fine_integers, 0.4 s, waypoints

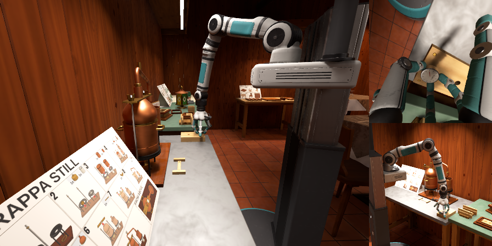R 461 -246 56, 0 0 -100, 100 -9 0, 37, tips 0 -28 147, 112 -37 129, 15 20 147, -15 21 146, -113 -37 129. Base. Camera 189 844 425, 33 -91 -26, -94 -34 -2
46145,-24570,5592,23239,21135,7,3715,0,-2847,14668,11224,-3653,12939,1479,2038,14719,-1546,2100,14627,-11300,-3664,12892,0,0,0

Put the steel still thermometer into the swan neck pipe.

46151,-24540,7069,23242,21137,11,2015,0,-2159,14371,10624,-3453,13439,1182,1649,14451,-1257,1691,14427,-10647,-3459,13443,2,20,0
